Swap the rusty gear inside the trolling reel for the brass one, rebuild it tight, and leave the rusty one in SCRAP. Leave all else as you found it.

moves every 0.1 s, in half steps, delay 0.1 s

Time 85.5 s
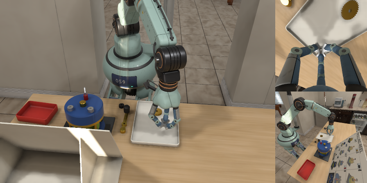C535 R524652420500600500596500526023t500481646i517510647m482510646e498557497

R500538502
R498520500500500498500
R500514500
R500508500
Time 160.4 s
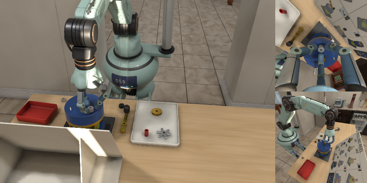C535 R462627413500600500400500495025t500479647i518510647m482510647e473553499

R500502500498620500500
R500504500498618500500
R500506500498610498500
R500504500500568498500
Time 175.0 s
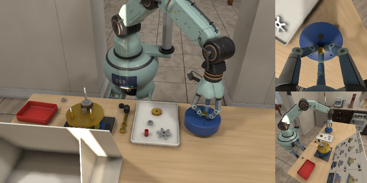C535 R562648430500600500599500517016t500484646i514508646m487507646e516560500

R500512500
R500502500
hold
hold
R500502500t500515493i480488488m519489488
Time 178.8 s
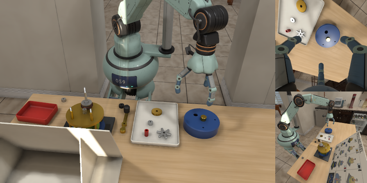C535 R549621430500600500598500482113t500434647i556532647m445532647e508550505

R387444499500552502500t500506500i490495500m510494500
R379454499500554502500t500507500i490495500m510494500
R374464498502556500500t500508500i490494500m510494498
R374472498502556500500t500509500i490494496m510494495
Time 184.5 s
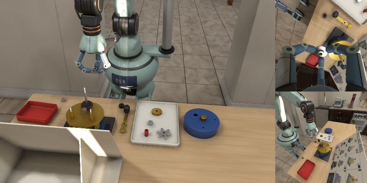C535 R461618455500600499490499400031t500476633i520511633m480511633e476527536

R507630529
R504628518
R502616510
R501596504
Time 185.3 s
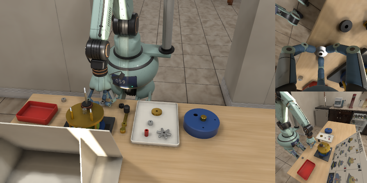C535 R463664465500600500490500400031t500476633i520511633m480511633e473535520

Rt500504498
Ri493497496m507496497
R500500500t500505498i492497496
hold
hold
Rm508496496
hold
R500500500
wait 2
Rm507496496
Rt500502499i496498498m504498498
Rt500499500i501500500m499500500
Rt500497500i502501500m498501500
R500502498t500495500i504503500m496503500
Rt500495500i506504500m495503500
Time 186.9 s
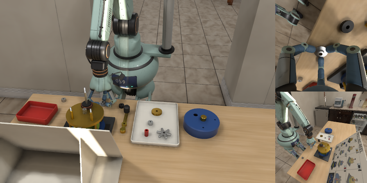C535 R463665465500600500490500400032t500475632i520511633m479512633e473535520

R500500500
hold
hold
hold
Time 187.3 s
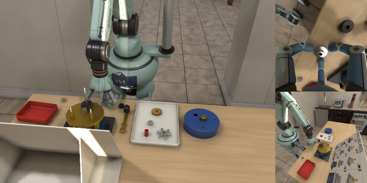C535 R463665465500600500490500400044t500470632i526514633m474515633e473536519

R500498500
R500486500
R500470500
R500442500
R500414498
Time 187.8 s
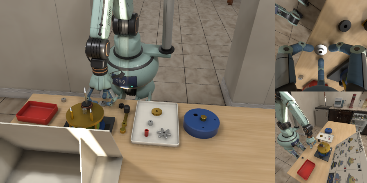C535 R463662465500600500490500400044t500470632i526515633m474515633e473534522

R499394494
R498386490
R497386486
R496388481
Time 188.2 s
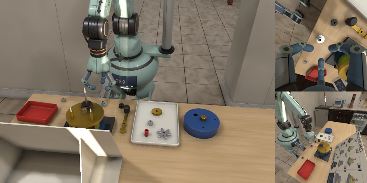C535 R463640464500600500491500400044t500470632i526515633m474515633e476528534

R493388469
R490392457
R487408443
R484424428500502502500
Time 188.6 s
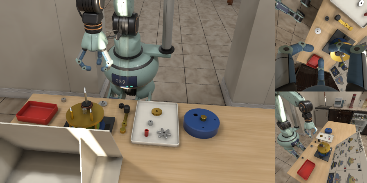C535 R462615458500600500491500400044t500470632i526515633m474515633e477526539

R480452412
R478480403500500500500
R480506410
R484526430
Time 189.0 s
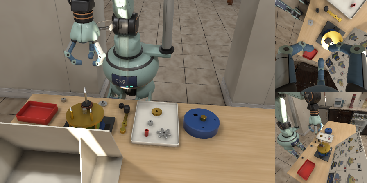C535 R457603440500600500491500400044t500470632i526515633m474515633e474532524

R490548457
R496570482
R497584497
R498588500
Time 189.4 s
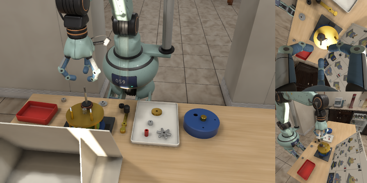C535 R455613430500600501491501400044t500470632i526515633m474515633e472539514

R500586502
R500580502
R500564500
R500544500
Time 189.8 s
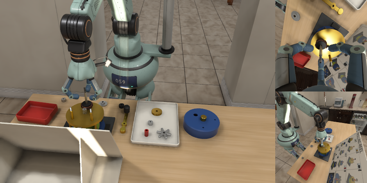C535 R455632430500600500490500400044t500470632i526515633m474515633e471542511

R500524500
R500508500
hold
hold
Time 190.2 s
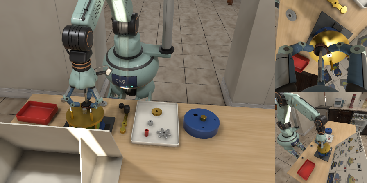C535 R455638430500600500490500400044t500470632i526515633m474515633e470544509

Rt500499500i499500500m501500500
Rt500503500i495498500m504498500
hold
Rt500504500i496498500m504497500
Rt500505500i496497500m504497500
Ri496497500m504498500
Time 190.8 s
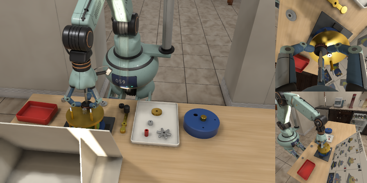C535 R455638430500600500490500400036t500473632i522513633m478513633e470543509

Rt500504500i496497500m505498500
Rt500503500i495498500m505498500
Rt500503500i495498500m504497500
Rt500500499i497499498m502498498
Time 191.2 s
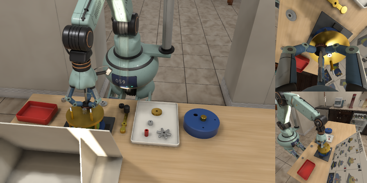C535 R455638430500600500490500400027t500477633i518510633m482511633e471543509

Rt500502498i495497496m505497496
Rt500504497i494496495m507497495
hold
Rt500505497i493496495m508496495
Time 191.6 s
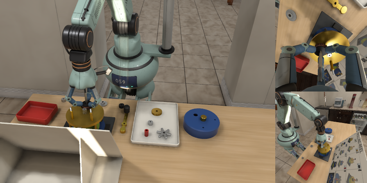C535 R455638430500600500490500400027t500476633i518510633m482510633e471543509

hold
hold
R500488500
R500470500
R500454500
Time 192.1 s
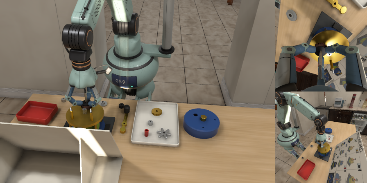C535 R455636430500600500490500400027t500476632i518510633m482510633e471543509

R500446500
R500444500
R500444500
R500442500
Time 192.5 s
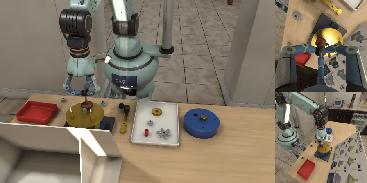C535 R455624430500600500490500400027t500476632i518510633m482510633e471541512

R500442500
R493448514500502500500
R482458539500506500500
R471478570500508500500
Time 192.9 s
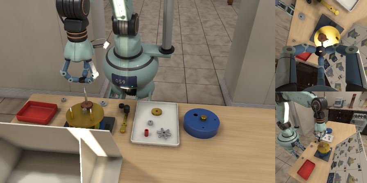C535 R454613432500600500489500401027t500476632i518510633m482510633e472538515

R459498600500510500500
R455530607500512500500
R459562598502514500500
R468590575502514500500
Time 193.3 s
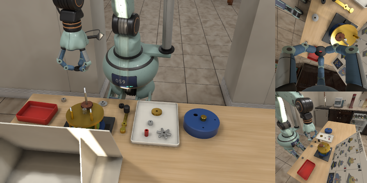C535 R445616453500600499481499402027t500476632i518510633m482510633e472529531

R476610555502512500500
R484622538502512502500
R489626525500512502500
R495624515500510500500
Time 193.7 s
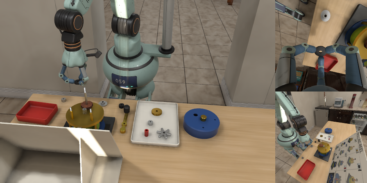C535 R440640464500600500471500404027t500476632i518510633m482510633e470529531

R498612509500510500500
R499584504
R500550502498502500500
R500526500
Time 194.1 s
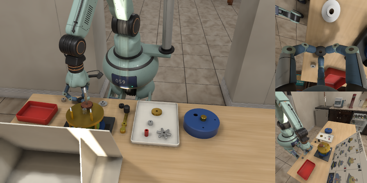C535 R440662466500600501466501406027t500476632i518510633m482510633e465536521

R500516500
R500510500
hold
hold
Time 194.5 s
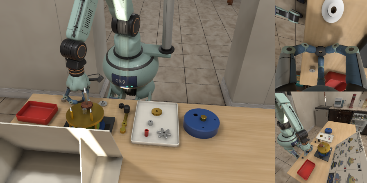C535 R440665466500600500466500406027t500476632i518510632m482510633e464538519

Rt500503498i495496497m505497497
Rt500501499i499499499m502499499
Rt500499500i501501500m499501500
Rt500497500i503502500m497502500
Rt500494500i506504500m494504500
Ri507504500m493504500
Rt500497500
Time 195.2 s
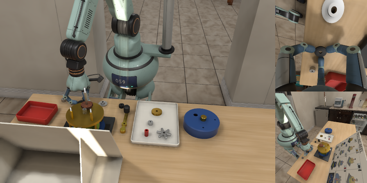C535 R440665466500600500466500406031t500474632i520511632m481511632e464538518

hold
hold
R500498500
R500492500
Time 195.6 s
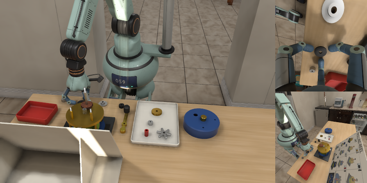C535 R440665466500600500466500406043t500470632i526514632m475515632e464538518

R500472500
R500452500
R500444500
R500450500
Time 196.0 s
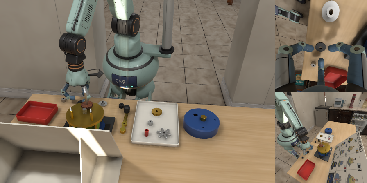C535 R440658466500600499466499406043t500470632i526514632m474515632e466535522

R500470500
hold
hold
hold
Rt500498503i502502503m498501503
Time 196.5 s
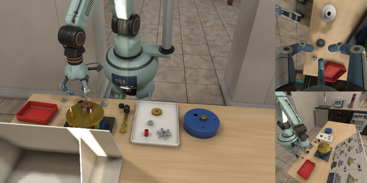C535 R440652466500600500466500406043t500470632i526514632m474515632e467533526

Rt500486511i513508511m487507511
Rt500471515i529517515m471517515
Rt500459512i539523511m461523511
Rt500465504i529517504
Rt500476499i519511499m481511499
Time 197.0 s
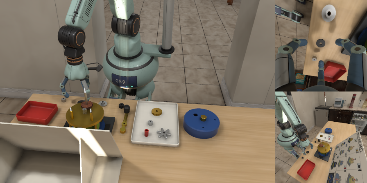C535 R440652466500600500466500406103t500442648i552530648m448530648e467533526

Rm492504498
Ri504502499
Rt500500499i500500499m500500499
R500492498t500514500i490494500m510494500
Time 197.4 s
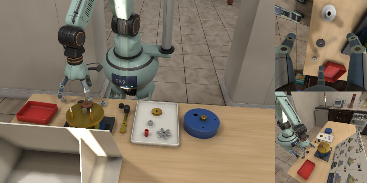C535 R440652466500600500466500406142t500418647i571541647m429541647e467533526

R500480498500498500500t500513500
R500464500500494500500t500511500i490495500m510495500
R500448498500494500500t500506499i491495499m509495499
R501434496500494500500t500504500i491495500m509495500
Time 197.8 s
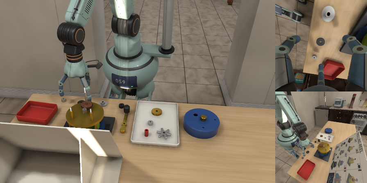C535 R440649466500600500467500406125t500431647i562536647m439535647e468531528

R503426493502492500500t500504500i491494500m509494500
R506422488502492500500t500505500i490494500m510494500
R507422486500494500500t500507500i490494500m510494500
R508422480500494500500t500508500i490494500m510495500
